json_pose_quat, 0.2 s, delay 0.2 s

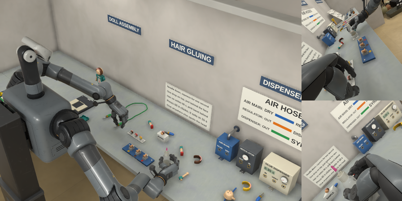R 508 -299 72, 57 81 -15, 82 -57 -1, 30, tips 17 22 123, 25 68 125, 6 69 124, -13 40 63. L 517 67 79, -1 0 -100, -30 95 0, 10, tips 17 -27 124, 25 -65 125, 6 -44 75, -13 -40 66. Camera -456 -1160 1334, 58 58 -58, 71 -71 -1
{"right": {"position": [0.508, -0.299, 0.072], "rotation": [0.304, -0.673, -0.347, -0.578], "gripper": 0.030, "thumb": [0.017, 0.022, 0.123], "index": [0.025, 0.068, 0.125], "middle": [0.006, 0.069, 0.124], "ring": [-0.013, 0.040, 0.063]}, "left": {"position": [0.517, 0.067, 0.079], "rotation": [0.006, 0.151, -0.988, 0.000], "gripper": 0.010, "thumb": [0.017, -0.027, 0.124], "index": [0.025, -0.065, 0.125], "middle": [0.006, -0.044, 0.075], "ring": [-0.013, -0.040, 0.066]}}

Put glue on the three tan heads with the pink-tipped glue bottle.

{"right": {"position": [0.509, -0.299, 0.077], "gripper": 0.015, "thumb": [0.018, 0.031, 0.122], "index": [0.025, 0.062, 0.124], "middle": [0.006, 0.064, 0.124], "ring": [-0.013, 0.040, 0.059]}, "left": {"position": [0.517, 0.067, 0.078], "gripper": 0.011, "thumb": [0.017, -0.028, 0.124], "ring": [-0.013, -0.041, 0.066]}}
